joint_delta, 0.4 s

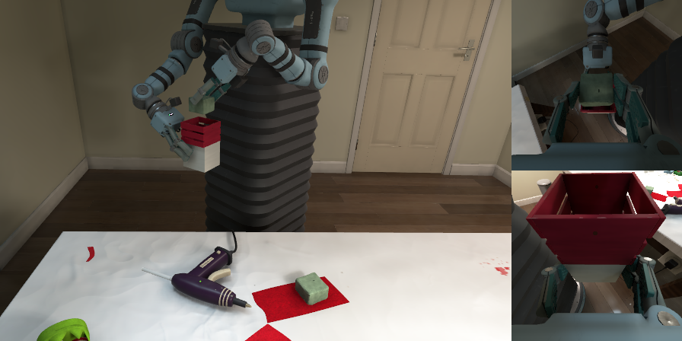R joints 27 -7 34 51 -79 63, 351 43 94, -18 83 -53, 98 21 0, 77. L joints 4 6 118 -130 102 -58, 345 74 252, 17 -69 -71, -98 -21 -2, 55. Torso joints 483. Camera 987 814 485, -69 -59 -42, -66 75 5

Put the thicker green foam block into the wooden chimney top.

R499501501501499500489 L489492478494484473499
